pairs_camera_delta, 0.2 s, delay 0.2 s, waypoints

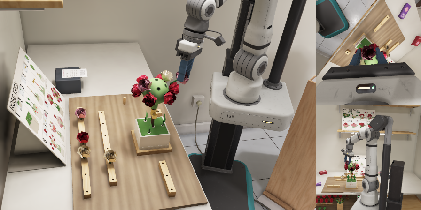R 85 -96 1094, -19 89 42, -42 31 -85, 43. Base. Camera 870, 8 -82 -57

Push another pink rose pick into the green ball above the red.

position x=-11 y=+5 z=+7 rotation rx=+0.0 ry=+0.0 rz=+0.0 grip=-1 | base forward=+1 left=+0 turn_left=+0.0
